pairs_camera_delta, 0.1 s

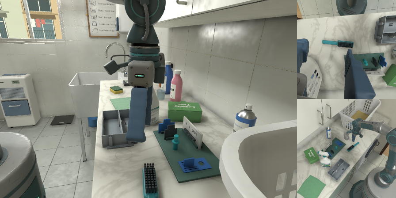R -12 53 415, -2 94 35, 13 -35 93, 90. Base. Camera 395, 2 -94 -35

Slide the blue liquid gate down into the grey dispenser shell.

position x=+0 y=+19 z=+7 | base forward=+0 left=+0 turn_left=+0.0
